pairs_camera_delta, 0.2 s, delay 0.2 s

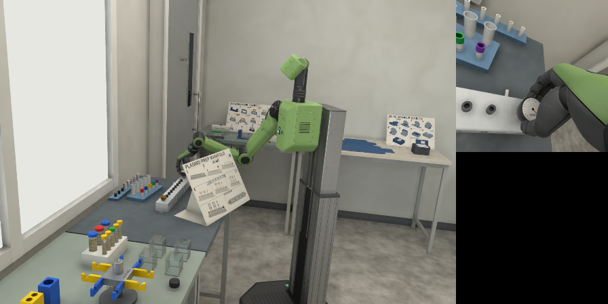R -250 115 2330, 4 98 20, -84 -7 54, 37, tips 14 22 124, 24 74 125, 7 75 125, -10 43 56. Base. Camera 803, 6 -97 -25

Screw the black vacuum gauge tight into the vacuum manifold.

position x=+2 y=+1 z=+1 rotation rx=-6.7 ry=+11.3 rz=+7.4 grip=-15 thumb thumb_x=+2 thumb_y=+15 thumb_z=-3 index index_x=-1 index_y=-10 index_z=-2 middle middle_x=+0 middle_y=-8 middle_z=-2 ring ring_x=+0 ring_y=+0 ring_z=+0 | base forward=+0 left=+0 turn_left=+0.0
